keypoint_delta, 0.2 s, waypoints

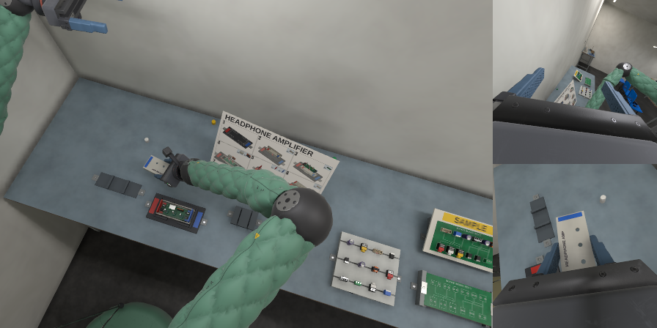R -246 1132 455, -63 70 32, 45 -1 89, 55. L -280 569 612, 99 7 -11, -10 -14 -99, 110. Camera 1230, 5 92 39, 100 -5 0

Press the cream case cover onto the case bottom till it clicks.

R493497475514499556530498518 L500500500
